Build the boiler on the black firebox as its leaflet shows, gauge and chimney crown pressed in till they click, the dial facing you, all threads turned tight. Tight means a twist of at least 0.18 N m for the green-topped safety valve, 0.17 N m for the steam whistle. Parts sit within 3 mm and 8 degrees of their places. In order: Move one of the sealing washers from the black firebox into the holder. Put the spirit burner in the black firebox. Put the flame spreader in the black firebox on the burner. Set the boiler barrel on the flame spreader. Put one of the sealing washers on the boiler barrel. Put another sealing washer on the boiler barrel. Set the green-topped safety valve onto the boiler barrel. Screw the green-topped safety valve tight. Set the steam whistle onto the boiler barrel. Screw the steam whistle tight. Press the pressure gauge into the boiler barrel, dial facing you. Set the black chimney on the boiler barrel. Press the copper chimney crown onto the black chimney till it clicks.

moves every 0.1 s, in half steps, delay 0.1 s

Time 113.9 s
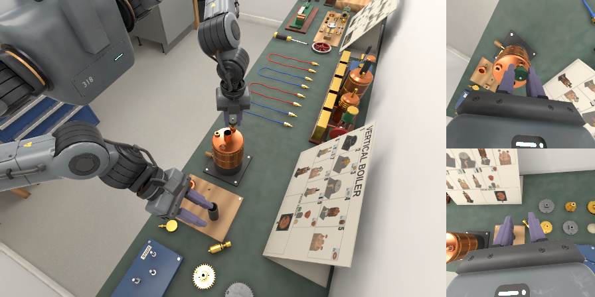C555 R486634292567571479470500405033e375564273 L504645372500600500600500493027e497551442

L498500500500602500500e483476492
L498500500500602500500
L498500500502604500500
L498500500502604500500e481476488
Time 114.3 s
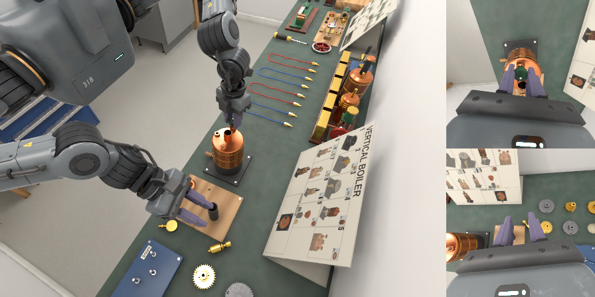C555 R486634292567571479470500405033e375564273 L504645372500600499565500424027e493546441

L498500500500602500500e491488493
L498500500500602500500
L498500502500604500500e498498498
L498500502500604500500e500502500
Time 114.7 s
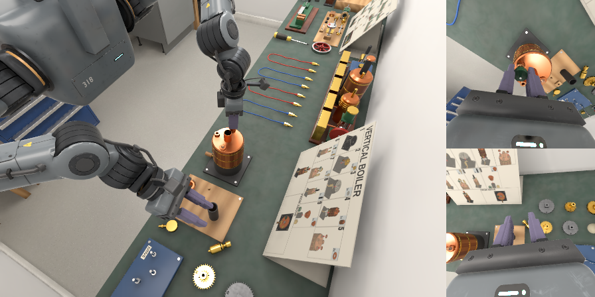C555 R486634292567571479470500405033e375564273 L504646372500600500492500400027e491543440

L498500502500602500500e502502500
L498500502500602500500e502502500
L500502502502604500500e500500498
L500502502502602500500e500502498
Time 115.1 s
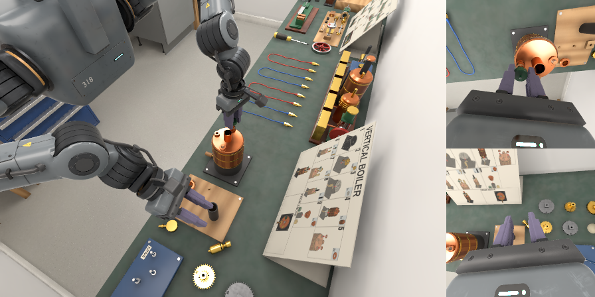C555 R486634292567571479470500405033e375564273 L504646372500600500424500435027e491543440

L500500502500602500500
L500500502500602500500e502502500
L500502502500602500500
L500502502500604500500e500502500
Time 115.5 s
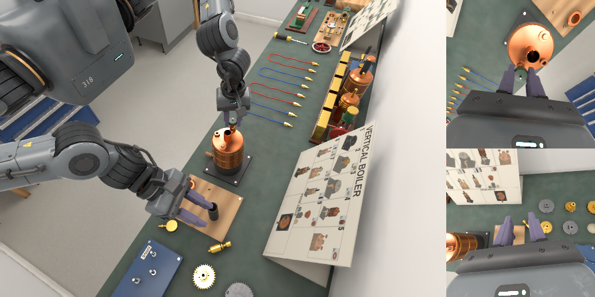C555 R486634292567571479470500405033e375564273 L504646372500600500400500508027e491543439

L500502502500604500500e502502502
L500502502500604500500e504504502
L498502500500604500500
L496502502502606500500
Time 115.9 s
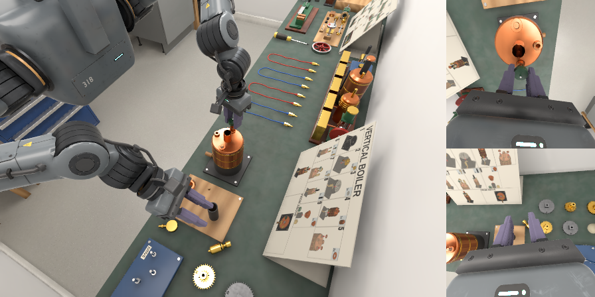C555 R486634292567571479470500405033e375564273 L504646372500600500435500576027e491543440

L496502504502600500500
L498502504500562500500
L498500504
L498500504502504502500
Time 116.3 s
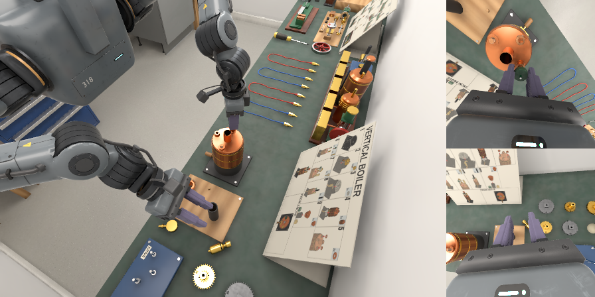C555 R486634292567571479470500405033e375564273 L504646371501600499494501600027e488539438

hold
hold
L500500502500500500500
hold
hold
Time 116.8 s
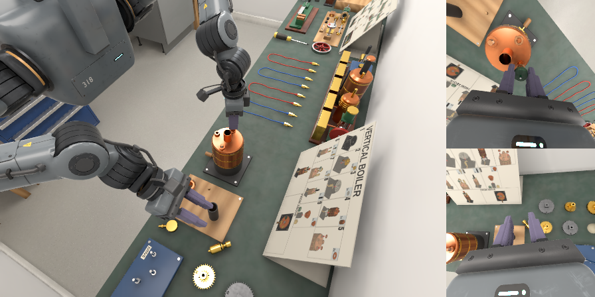C555 R486634292567571479470500405033e375564273 L504646372500600500497500600027e488539438

hold
L500500502500500500511
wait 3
R500500500 L500500500
hold
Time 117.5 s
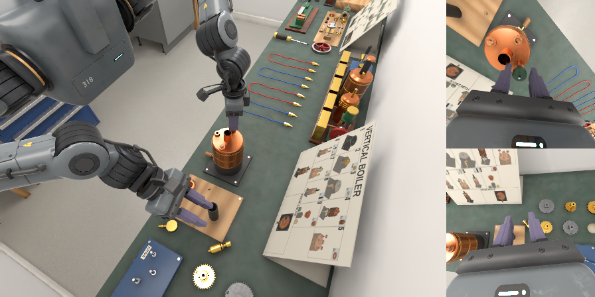C555 R486634292567571479470500405033e375564273 L504646372500600500497500600038e488539438

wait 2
L500500500502468500500
L498500502502438500500
L500500502500428500500
L500500502500432500500
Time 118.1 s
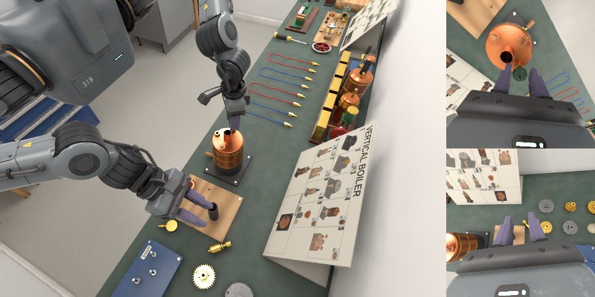C555 R486634292567571479470500405033e375564273 L504646372500600500474500596038e489541438

L500500500500458500500
hold
hold
L500500500500500500500
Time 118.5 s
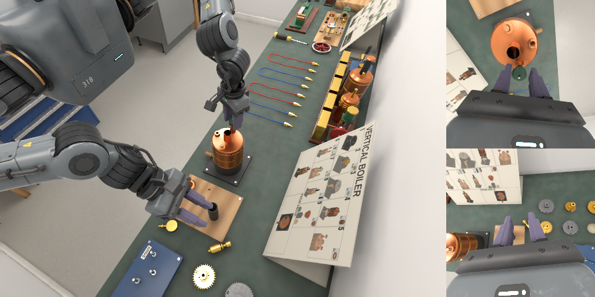C555 R486634292567571479470500405033e375564273 L504646372500600500444500583038e491543440

hold
hold
L500500498
L502500496500500500491
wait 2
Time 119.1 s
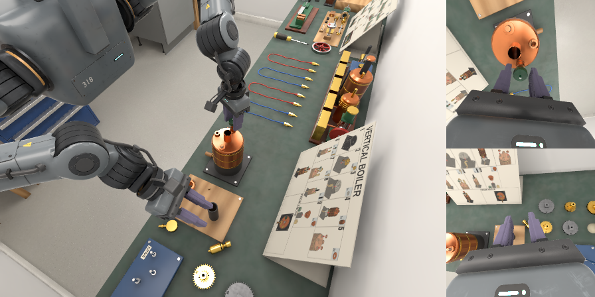C555 R486634292567571479470500405033e375564273 L504646371500600500444500583038e491543439

L500500500500500500491
hold
L500500500500500500491
hold
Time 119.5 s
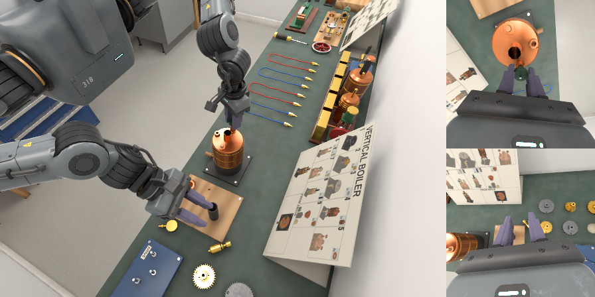C555 R486634292567571479470500405033e375564273 L504646371500600500444500583027e491543439

hold
L500500500500504500500
L500500500500526500500
L500500500500552500500
L498500500500562500500
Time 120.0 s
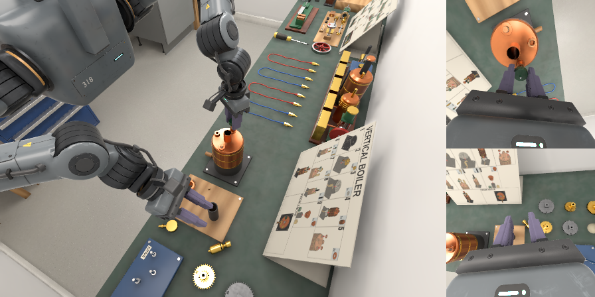C555 R486634292567571479470500405033e375564273 L504646371500600500455500589027e491543439

L498500500500562500500
L500500500500564500500
L500500502500560500500
L500500500500536500500
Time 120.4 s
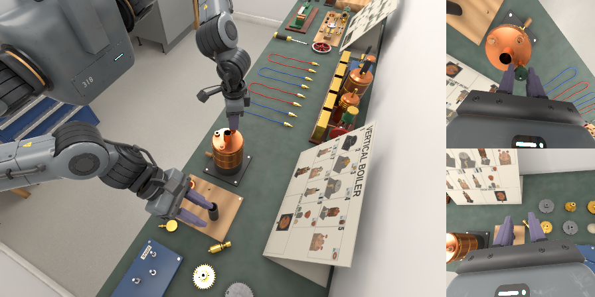C555 R486634292567571479470500405033e375564273 L504646371500600500500500600027e488540438

L500500500500514500500
hold
hold
L500500500500502500511
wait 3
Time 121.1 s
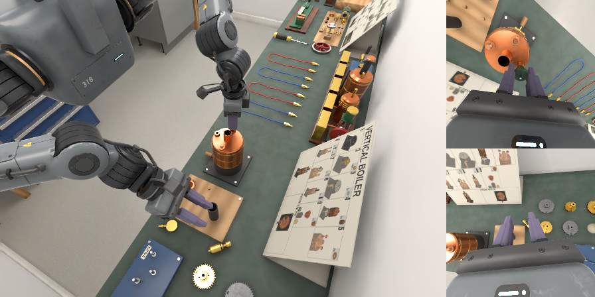C555 R486634292567571479470500405033e375564273 L504646371500600500510500600027e487539437

hold
hold
hold
hold
R500510498500496500500 L500490500
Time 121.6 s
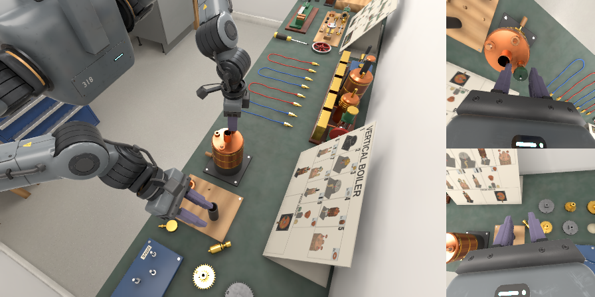C555 R486634292567571479470500405033e375564273 L504646371500600500511500599038e487539437

R498524496500492500506 L500476502500498500500
R497546494500486502500 L505462507496488502500
R497562492502478504500e481552486 L513454513491476505500
R497576490501474506500 L526458526485460511500
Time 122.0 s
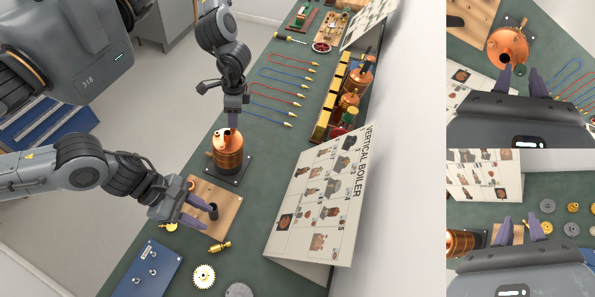C555 R485639291568571483476500403039e373568272 L505641372500600498507502600038e486537440

R497582488500472504500 L537466538477444514500e529510603
R497582488500470504500e489548493 L544476544472432518500e537530624
R495582488500470504500e497546494 L548484547472428520500e540556632
R495584488500472504500 L550490549472428520500e532570631
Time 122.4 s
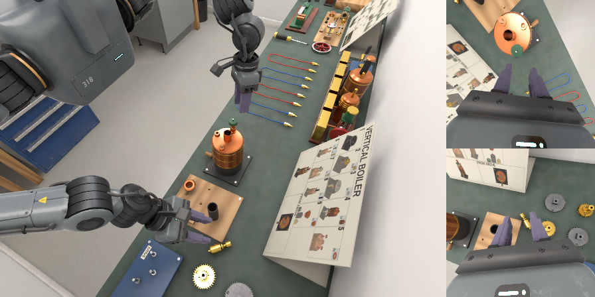C555 R485657289567574498497499400039e371579269 L512633379494598481466516593038e492539462

R495582488500472504500e512536499 L552492551470426517500e518576628
R495576489502472504500e514538499 L554494551470426517500e503572619
R495568491502476504500e518530500 L556496551472426518500
R497550492500482504500 L558498551472426518500
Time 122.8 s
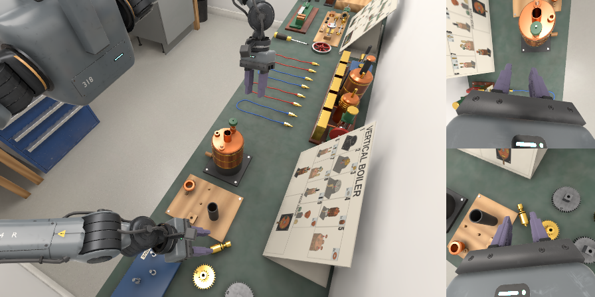C555 R484675286564576512519500402039e373587269 L523631391498590457420524555038e496555490

R499530494500488502500 L558500551470428517500
R498514498 L557504553470428517500
R498504500 L557504553472428518500
L554510551472430518500
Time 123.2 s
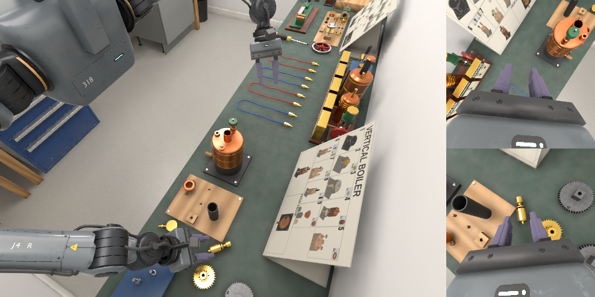C555 R483682285561577519529500404039e376590269 L536631402516580442402518498038e491568509

L550512547475436514500e472532546
L535512535483454510500
L522506522489470507500
L511504511494486503500
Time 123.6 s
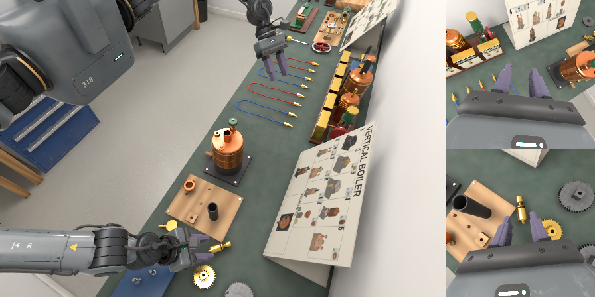C555 R483682285561577518528500404039e376590269 L547633412535572440412503452038e486576519

L504502502498496500500
hold
hold
hold
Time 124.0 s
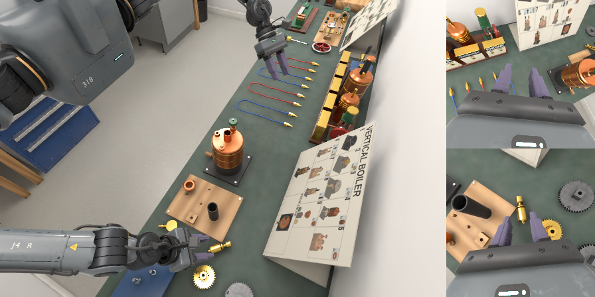C555 R483682285561577518528500404039e376590269 L548634414538571440416500446038e485577520

hold
R506508501
R512520503500498500500
R518530506
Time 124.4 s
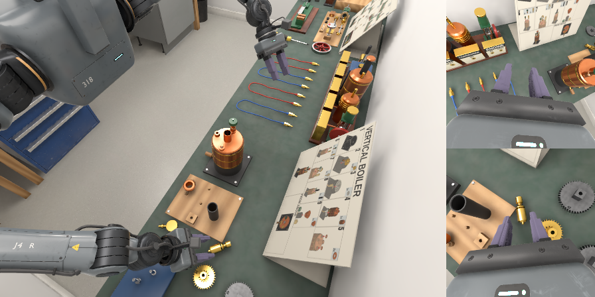C555 R484684285561577518529500404039e376590269 L548634414538571440416500446038e485577520

R522536506500498498500
R522536504500498498500
R518530504
R512518503
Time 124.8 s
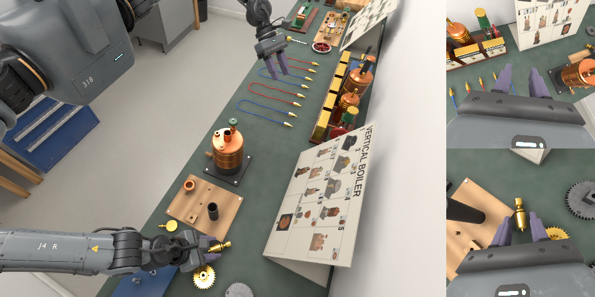C555 R489691286561577520530500405039e383594270 L548634414538571441416500446038e485577520

R506510503
hold
hold
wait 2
R500500500500500500461
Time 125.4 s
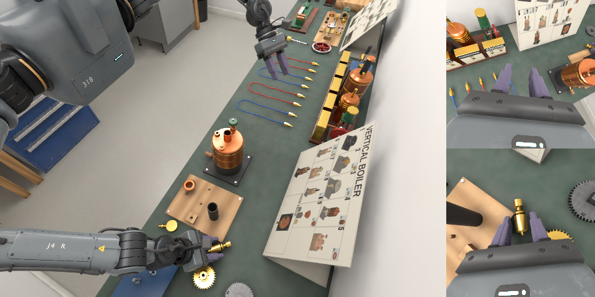C555 R490693287561577520530500405039e385596271 L548634414538571440416500446038e485577520

hold
hold
hold
hold
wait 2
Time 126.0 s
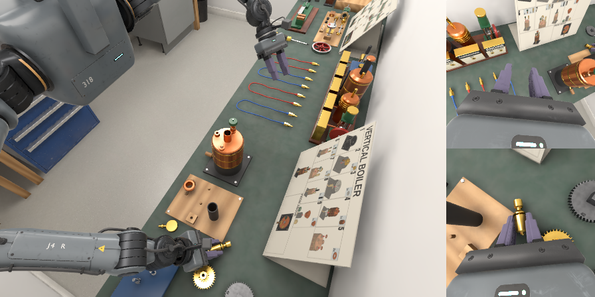C555 R490693287561577520530500405024e385596271 L548634414538571440416500446038e485577520

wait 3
R500492500
R500482500502502500500
R502464502508508503500
R500448504515516507500
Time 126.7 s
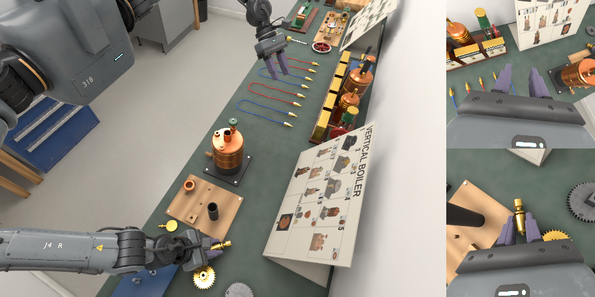C555 R490690287561577520529502404023e385595271 L548634414538571440416500446038e485577520

R499436510525528512500
R500430518535538517500
R502426524542546520500
R501426530546550522500e494472497
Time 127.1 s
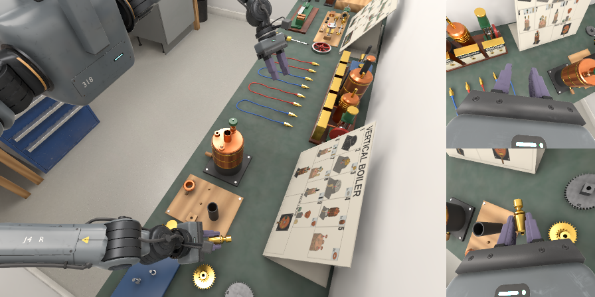C555 R490676290558578522504525403023e381591270 L548634414538571440416500446038e485577520

R503430534546550522500
R504432539546550522500
R502436546548550522500
R503438551546552522500
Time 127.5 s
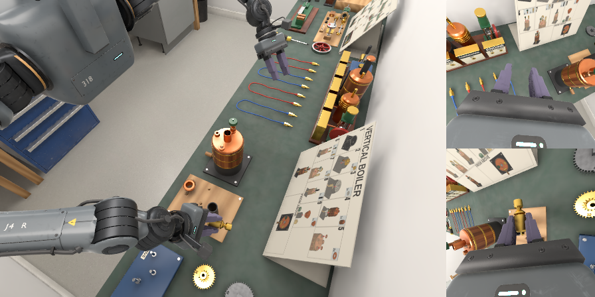C555 R490660298554579529463553424023e380586270 L548634414538571440416500446038e485576520

R505442555546552522500
R507446559546550522500
R506452565548550522500
R506456569548552522500e508496501
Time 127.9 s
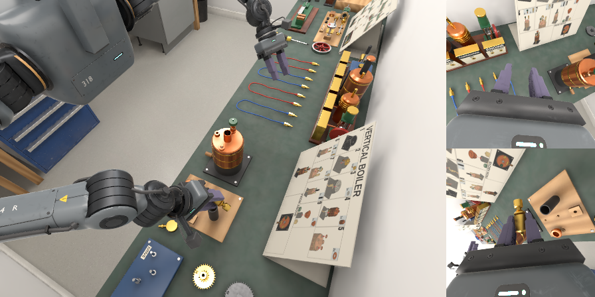C555 R491648310553577535430564467023e381585270 L548634414538571440416500446038e485576520

R506462571546552522500e512494503
R508464571546550520500
R509468573548550521500
R509474575548552522500
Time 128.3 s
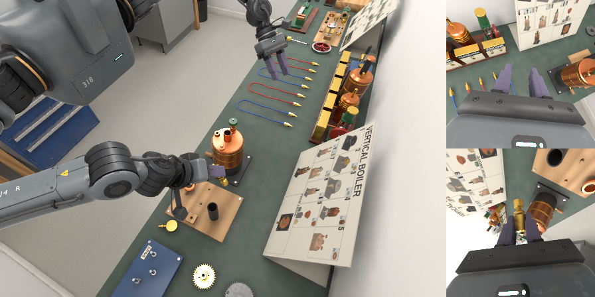C555 R493639326556572541417553519023e384584270 L548634414538571440416500446038e485577520

R507480577546552522500
R507484577546550522500
R509492575546548520500
R508498569542546520500e533512509 Le500500500
